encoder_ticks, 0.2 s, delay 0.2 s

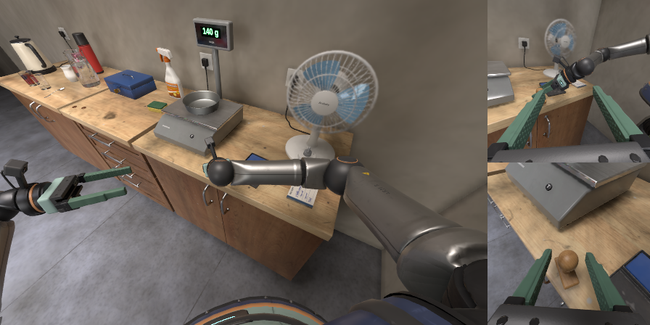R joints 65 20 -86 91 -164 71 79, 596 -49 925, 78 2 -63, 3 -100 1, 56. L joints 24 34 -1 88 -62 87 -55, 460 179 1070, 9 -99 -7, -97 -10 24, 80. Torso joints 390. Camera 118 -22 1412, 67 -19 -72, -28 -96 0
2785,2275,1075,3078,184,2861,2950,56,2318,2429,2031,3047,1342,3034,1424,80,390

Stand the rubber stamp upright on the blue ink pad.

2786,2272,1068,3069,184,2853,2954,16,2317,2429,2031,3045,1342,3034,1422,80,391
